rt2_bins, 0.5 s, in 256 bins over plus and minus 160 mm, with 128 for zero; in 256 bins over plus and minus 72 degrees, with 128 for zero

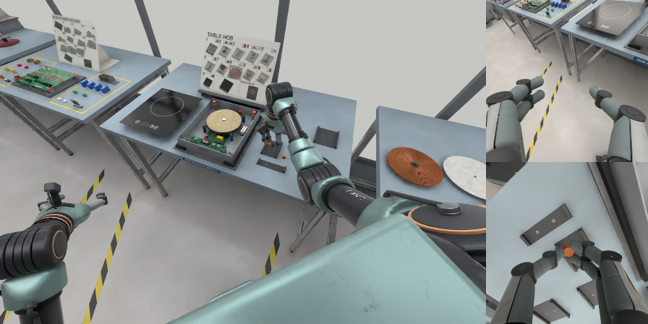R 595 -346 950, 1 0 -100, 97 25 0, 5, tips 0 -12 145, 12 11 146, -12 9 146. L 510 294 1064, 80 13 -59, -2 -97 -24, 69, tips 0 43 146, 12 -43 147, -12 -43 146. Base. Head -22 52. Camera 123 -29 1537, 57 -23 -79, -37 -93 0

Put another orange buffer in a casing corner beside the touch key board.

0 151 220 135 128 128 110 255 128 128 128 128 128 128 128 128 128 128 129 128 128 128 128 114 128 128 128 128 128 128 128 128 128 128 128 128 128 128
